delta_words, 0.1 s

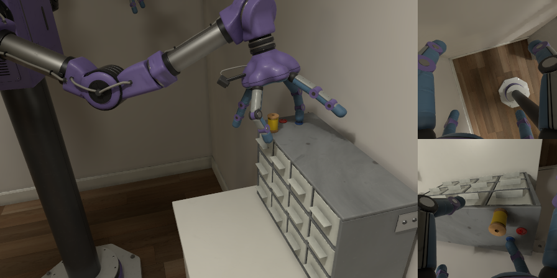R 158 375 745, 25 94 -25, 66 2 75, 122, tips 0 -70 179, 146 0 157, 0 73 179, -146 0 157. L -245 162 1591, 36 93 -1, 63 -25 -73, 195, tips 0 110 179, 110 0 179, 0 -110 179, -110 0 179. Camera 1439, -3 47 88, 100 6 0

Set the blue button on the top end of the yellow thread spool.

R left 13 down 4 near 20 tipnear 1 tipleft 1 close 3t500499500i501500500m503497500r499500500 L right 0 tipaway 0
